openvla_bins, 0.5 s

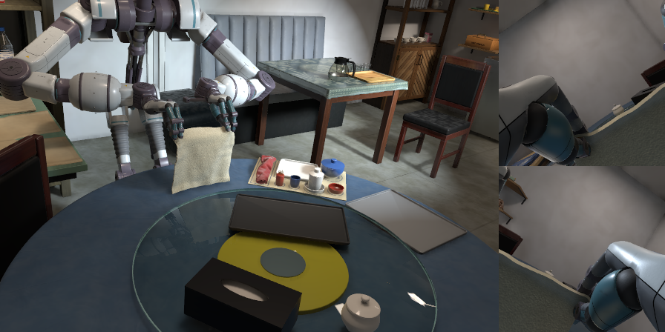R -253 -106 1497, 34 92 -20, 47 -36 -81, 0, tips 22 50 152, 30 70 154, 6 68 153. L -79 -143 1602, 30 92 -23, -43 35 83, 0, tips 20 -46 154, 27 -64 155, 6 -61 155. Base. Camera 794, 9 -90 -43

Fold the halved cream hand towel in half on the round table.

120 142 145 128 128 128 0 128 128 128 128 128 128 128 128 128 120 142 146 128 128 128 1 128 128 128 128 128 128 128 128 128 128 128 128
